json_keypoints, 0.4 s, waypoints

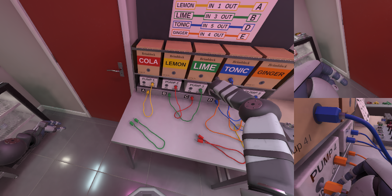R 683 -497 128, 72 -10 -69, -27 -95 -14, 5, tips 10 27 104, 13 52 105, 6 37 53, -9 36 46. L 401 412 190, 53 -37 -77, -58 -82 0, 16, tips 13 -19 105, 13 -60 105, 6 -36 62, -8 -34 56. Base. Head 0 45. Camera 134 1 647, 71 0 -71, 0 -100 0
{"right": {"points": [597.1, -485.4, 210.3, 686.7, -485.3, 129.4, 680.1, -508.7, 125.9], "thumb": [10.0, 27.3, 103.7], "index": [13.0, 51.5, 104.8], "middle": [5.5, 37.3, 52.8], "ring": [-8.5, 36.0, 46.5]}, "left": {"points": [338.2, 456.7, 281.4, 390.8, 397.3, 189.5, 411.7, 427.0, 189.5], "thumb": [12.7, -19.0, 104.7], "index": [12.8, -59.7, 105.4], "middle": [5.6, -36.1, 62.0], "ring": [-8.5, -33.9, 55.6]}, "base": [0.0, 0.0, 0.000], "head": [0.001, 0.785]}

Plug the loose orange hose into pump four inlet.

{"right": {"points": [595.9, -481.3, 204.0, 691.2, -485.2, 130.5, 685.9, -504.3, 127.5], "thumb": [20.4, 71.1, 74.2], "index": [23.7, 9.3, 72.4], "middle": [5.5, 37.4, 52.9], "ring": [-8.6, 36.1, 46.4]}, "left": {"points": [338.2, 456.8, 281.2, 390.9, 397.4, 189.4, 411.8, 427.1, 189.4], "thumb": [12.5, -19.2, 104.7], "index": [13.3, -59.5, 105.3], "middle": [5.6, -36.2, 62.2], "ring": [-8.5, -34.0, 55.5]}, "base": [0.1, 0.0, 0.000]}
